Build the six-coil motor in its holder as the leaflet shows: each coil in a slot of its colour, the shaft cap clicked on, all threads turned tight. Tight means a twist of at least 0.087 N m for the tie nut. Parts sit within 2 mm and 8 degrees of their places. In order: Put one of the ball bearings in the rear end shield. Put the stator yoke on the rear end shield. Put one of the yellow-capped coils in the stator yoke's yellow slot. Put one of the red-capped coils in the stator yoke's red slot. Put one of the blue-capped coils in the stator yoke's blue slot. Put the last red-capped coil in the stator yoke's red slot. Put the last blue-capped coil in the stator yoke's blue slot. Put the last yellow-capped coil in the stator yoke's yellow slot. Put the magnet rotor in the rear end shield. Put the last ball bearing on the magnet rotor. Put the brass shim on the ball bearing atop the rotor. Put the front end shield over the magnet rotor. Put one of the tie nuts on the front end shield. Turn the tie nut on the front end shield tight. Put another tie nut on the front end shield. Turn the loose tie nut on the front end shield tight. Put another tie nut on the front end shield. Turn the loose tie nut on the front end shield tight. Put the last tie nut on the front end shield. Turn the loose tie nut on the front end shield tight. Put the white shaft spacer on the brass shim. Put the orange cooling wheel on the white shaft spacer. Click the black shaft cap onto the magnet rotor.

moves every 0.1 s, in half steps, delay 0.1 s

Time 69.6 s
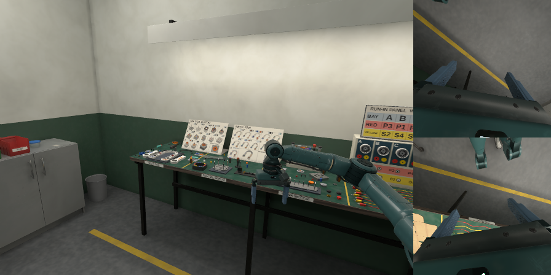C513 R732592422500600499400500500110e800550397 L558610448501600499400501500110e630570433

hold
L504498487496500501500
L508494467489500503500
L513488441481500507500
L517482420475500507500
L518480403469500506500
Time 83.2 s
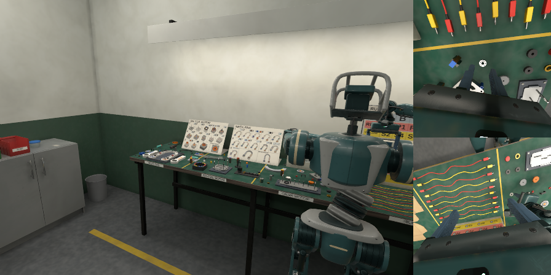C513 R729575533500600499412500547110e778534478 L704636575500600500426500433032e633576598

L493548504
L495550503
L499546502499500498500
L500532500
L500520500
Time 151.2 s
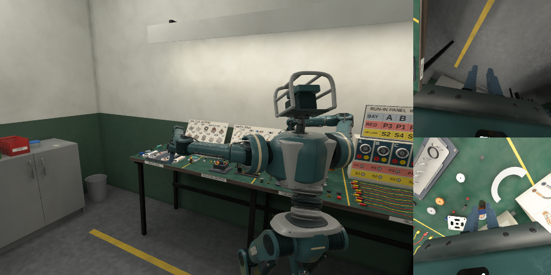C513 R642611618500600500446500584017e701546573 L440622587476597504488501401022e471570512

B510512530
B516520547
B520526559
B522530568
B522531570
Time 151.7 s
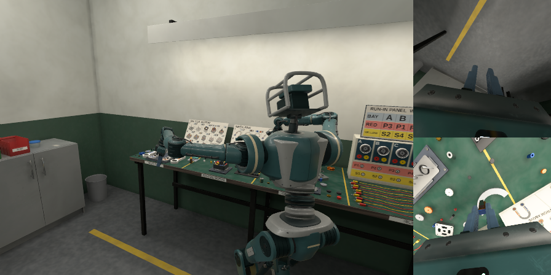C513 R617612626500600500436500577017e681546589 L421622570475597500501501400022e461570500

B522530568
B520526561
B516521549
B511515534
B506507517
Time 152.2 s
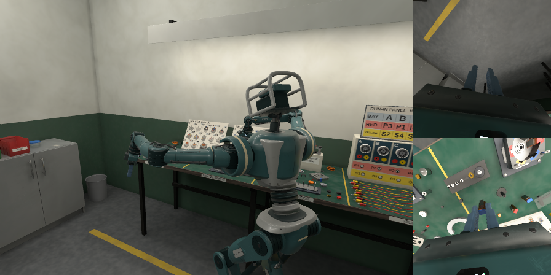C513 R572612633500600500421501561017e640546611 L393622536476597495522501403022e446570474

hold
hold
hold
hold
hold
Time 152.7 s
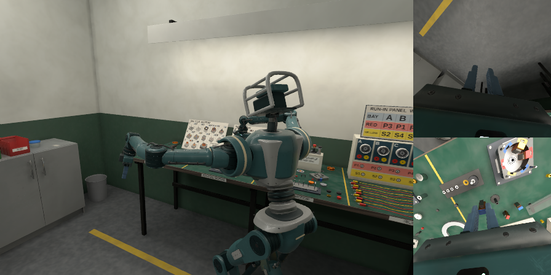C513 R563612633500600500418500558017e635547613 L389622528476597494527501404022e445570470

hold
R478500496500488500500
R455500489500476500500
R439500486500468500500
R434500485502466501500
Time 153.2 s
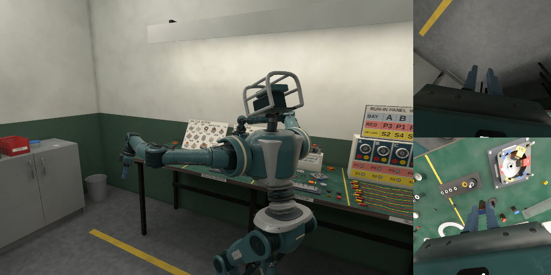C513 R559612632500600500414500551017e630546614 L388622528476597494527501404022e445570470

R430502484502464501500
R428500483500462500500
R429500485500462500500
R429500485500462500500e433500495
R434504485502464501500
